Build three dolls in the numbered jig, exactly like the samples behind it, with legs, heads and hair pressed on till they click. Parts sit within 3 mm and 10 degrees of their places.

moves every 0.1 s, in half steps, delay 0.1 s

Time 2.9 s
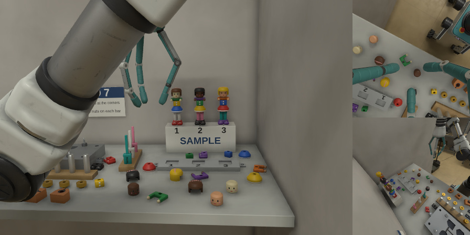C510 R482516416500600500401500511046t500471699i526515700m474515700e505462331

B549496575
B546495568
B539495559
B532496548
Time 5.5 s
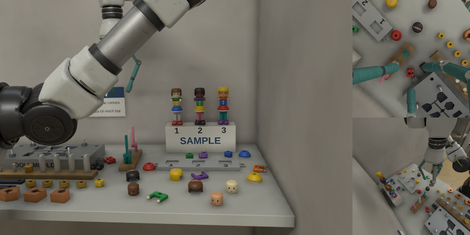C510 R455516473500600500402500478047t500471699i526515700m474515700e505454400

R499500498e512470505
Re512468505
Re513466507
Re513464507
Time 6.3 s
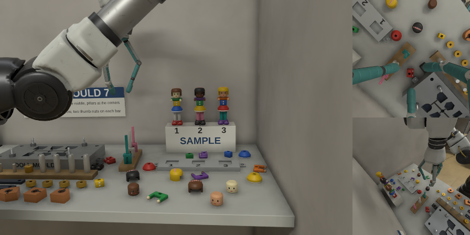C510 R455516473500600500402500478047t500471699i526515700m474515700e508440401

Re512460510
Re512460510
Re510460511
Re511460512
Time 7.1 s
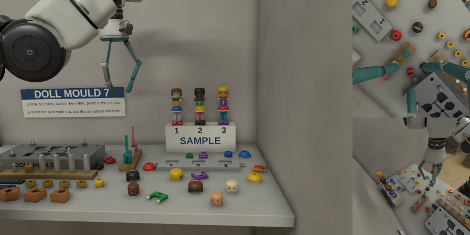C510 R455516473500600500402500478047t500471699i526515700m474515700e509426405

Re508462516
Re508462516
Re507462519
Re507462519
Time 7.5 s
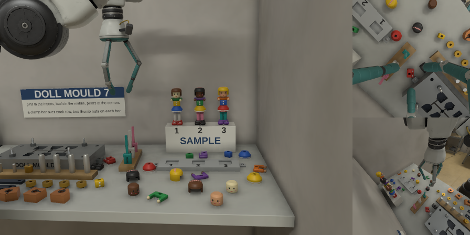C510 R455516473500600500402500478047t500471699i526515700m474515700e510419408

Re507462519
Re506462520
Re506464520
Re506464520
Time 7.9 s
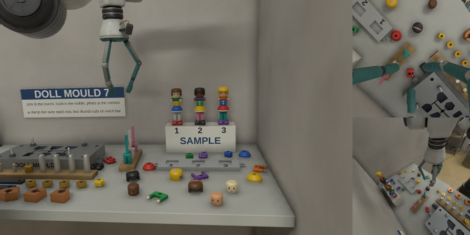C510 R455516473500600500402500478047t500471699i526515700m474515700e510409412

Re504466521
R498496496e504468521
Re504468521
Re505468522
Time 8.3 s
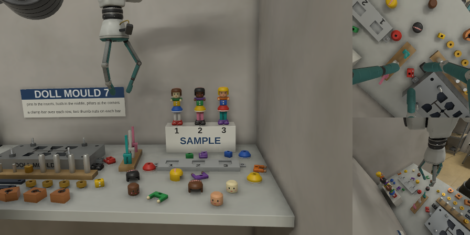C510 R455516473500600500402500478047t500471699i526515700m474515700e509403416

Re504466525
Re502466526
Re502468526
Re502468526
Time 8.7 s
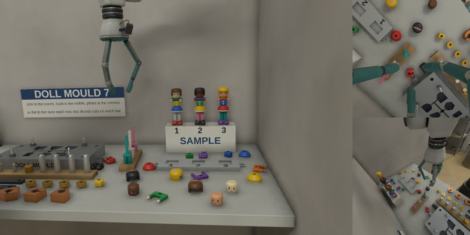C510 R455516473500600500402500478047t500471699i526515700m474515700e509396421

Re500468527
Re500470527
R497496499e500474522
Re501478520
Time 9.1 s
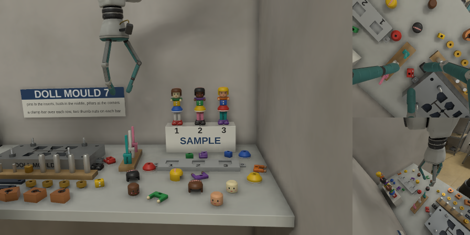C510 R455516473500600500402500478047t500471699i526515700m474515700e508391425

Re502482517
Re502484517
Re501484515
Re503486514
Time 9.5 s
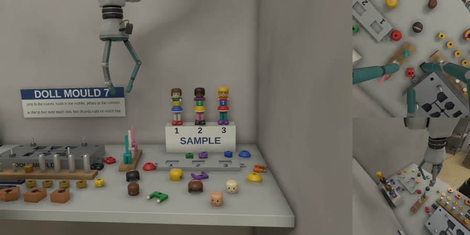C510 R455516473500600500402500478047t500471699i526515700m474515700e507387429

R498496496e502488512
R498496496e503492510
Re504494507
hold
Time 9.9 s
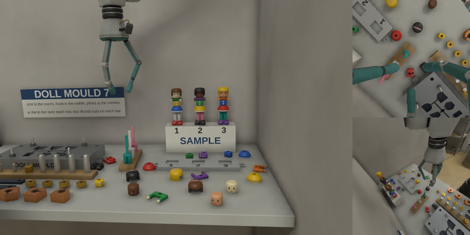C510 R455516473500600500402500478047t500471699i526515700m474515700e506383432

Re505496504
hold
hold
hold
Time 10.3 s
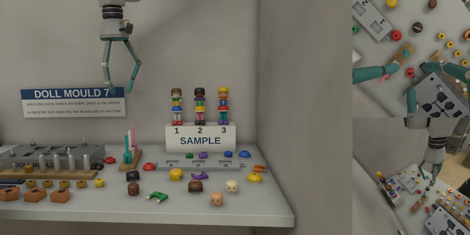C510 R455516473500600500402500478047t500471699i526515700m474515700e506382433

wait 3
R497496495
R494496492498502505500e510502493
R489494488498504510500e513500486
R485492483497506515500e517498480
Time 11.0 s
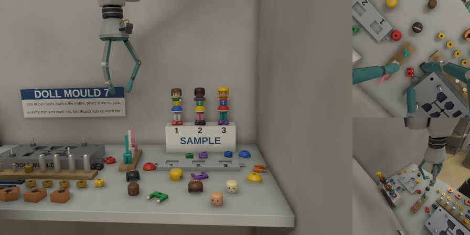C510 R454516473498600499402498479047t500471699i526515700m474515700e506381433

R480490479497508520500e521500471
R475486482498510526500e525500462
R473482487500514531500e529500456
R474478498503518537500e532500448
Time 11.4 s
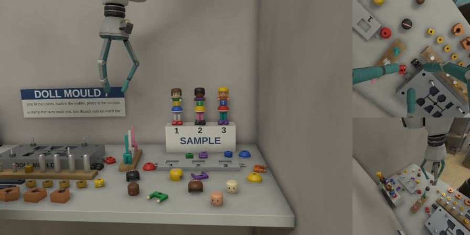C510 R450514470486599498402486484047t500471699i526515700m474515700e508380428

R480476508508524537500e534502444
R489474522512530537500e538506438
R505474536517536534500e539508432
R525476548523542531500e539512428
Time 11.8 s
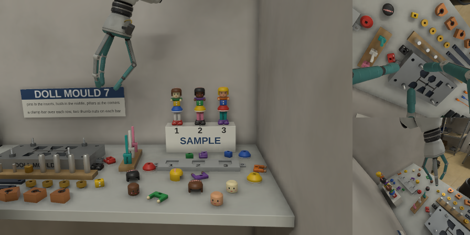C510 R446510473466594505406466496047t500471699i526515700m474515700e513379419

R551482555524546526500e540516425
R580492555524552517500e540520425
R608506548522556509500e538526426
R633524531518560500500e537528427
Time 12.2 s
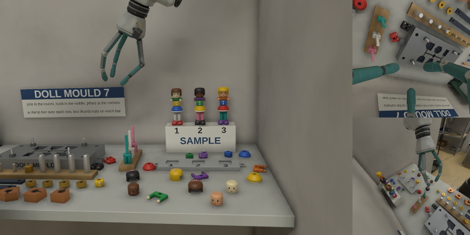C510 R455507483457586528414452516047t500471699i526515700m474515700e519380407

R651542505512560492500e533532429
R661562476502560486500e532536432
R660576444493556481500e528538436
R652590411482552478500e526538442
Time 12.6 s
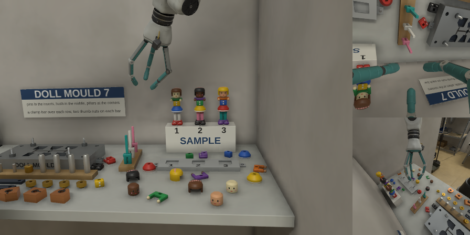C510 R477513487470585544420453538047t500471699i526515700m474515700e523384399

R635596381473546478500e523538448
R614598358466540482500e519536454
R589594344460534484500e516534460
R563588339458528488500e513534469
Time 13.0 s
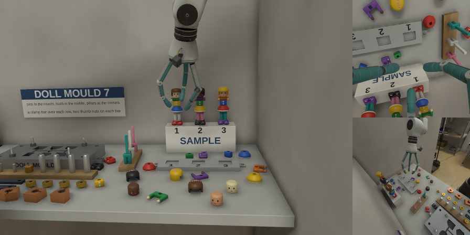C510 R503530469492592538430467564047t500471699i526515700m474515700e527390389

R540578342458522492500e512532476
R521564352460516496500e511528481
R509550369465512498500e507524487
R501538392470508499500e505520493
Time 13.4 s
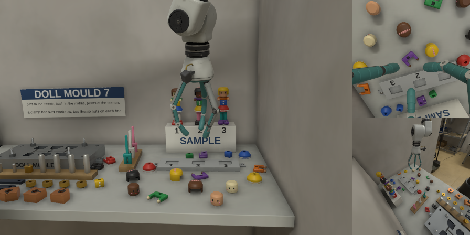C510 R513545439500599513440489579047t500471699i526515700m474515700e529396382

R496526419478506500500e504516495
R495516446485502501500e504508503
Re503506505
R496502488496500500500
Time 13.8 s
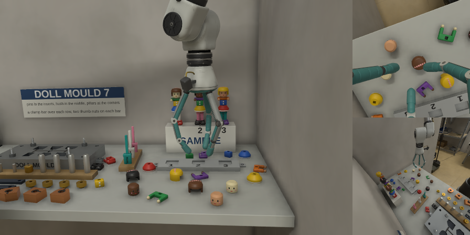C510 R513550425500600501442499582047t500471699i526515700m474515700e530398380

hold
hold
hold
hold
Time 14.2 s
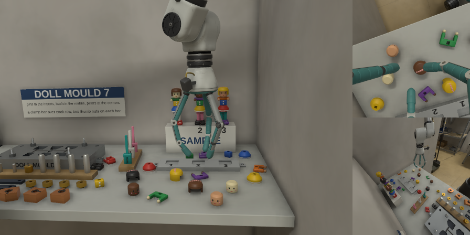C510 R513550424500600500442500582047t500471699i526515700m474515700e530398381

hold
R496498500
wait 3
R499492521502514499500
R501486545504528500500
R505492585506546499500
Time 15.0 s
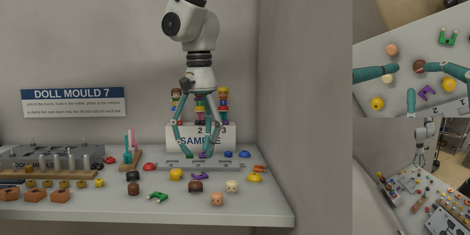C510 R513550427500600501448499585047t500471699i526515700m474515700e530398381

R509506617507560501500
R511522643510568502500
R513532653510568502500
R513538657508558503500
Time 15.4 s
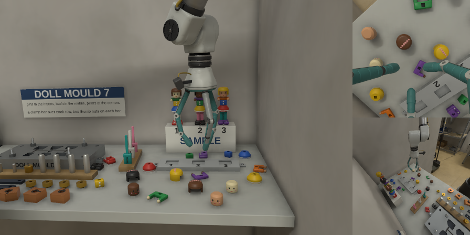C510 R515552445500600505476495597047t500471699i526515700m474515700e531405386

R513540657507546501500
R512544658505528502500
R511548656
R512550649502504499500
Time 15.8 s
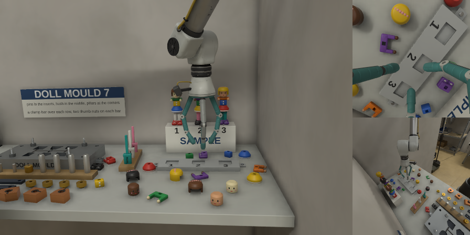C510 R518559472500600508502492600047t500471699i526515700m474515700e532421399

R509550635
R508544606
R504534574
R502520539
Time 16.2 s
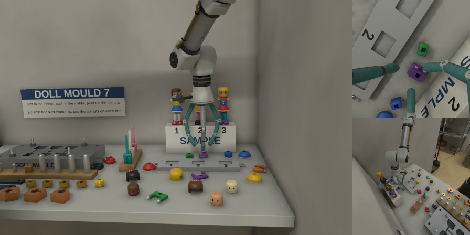C510 R519568494500600508502492600047t500471699i526515700m474515700e527437414

hold
hold
hold
hold
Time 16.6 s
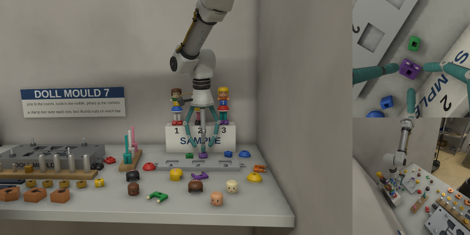C510 R520570498501600508502492600047t500471699i526515700m474515700e525441418

hold
hold
R500496496
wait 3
R499508494
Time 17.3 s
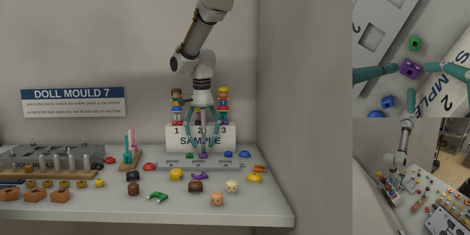C510 R520570498501600508502492600047t500471699i526515700m474515700e525441418

R499520494500502500500
R499530494e489514519
R498530496e489516517
R499524498
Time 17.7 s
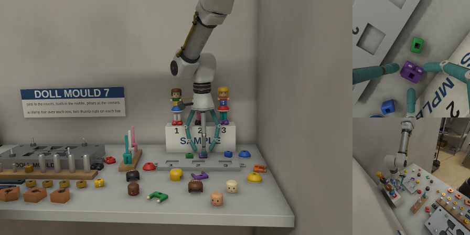C510 R520574497501600508503492600047t500471699i526515700m474515700e524442420

R498516496
hold
R498502496
hold
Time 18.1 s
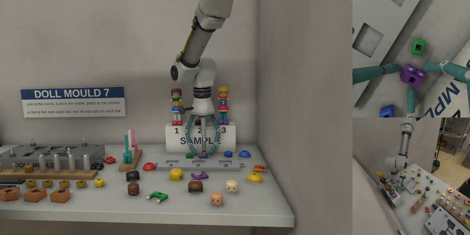C510 R520577497501600508503492600047t500471699i526515700m474515700e523444420

Rt500502500i497498500m503498500
Rt500504500i495497500m505497500
Rt500504500
Rt500504500i495497500m505497500
Rt500504500i495497500m505497500
